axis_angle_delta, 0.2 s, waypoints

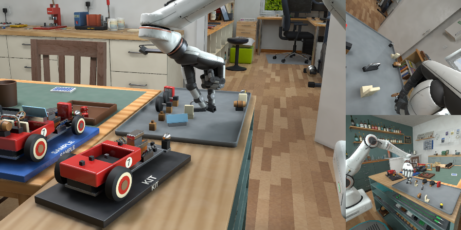R 553 -164 825, -27 -2 -96, -53 -83 17, 2, tips 21 47 176, 23 77 179, 9 64 89, -15 61 80, -31 59 73. Base. Camera 304 948 1137, 30 -91 -30, -95 -31 1

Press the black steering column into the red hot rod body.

position: -0.2 -0.2 0.9; rotation: 0.08 -0.36 0.93 12.8; gripper: 0.0; thumb: 0.2 1.5 -0.4; index: 0.3 -1.4 -0.5; middle: 0.0 0.0 0.1; ring: 0.0 0.1 0.0; little: 0.1 -0.1 0.0
base: 0.0 0.0 0.0
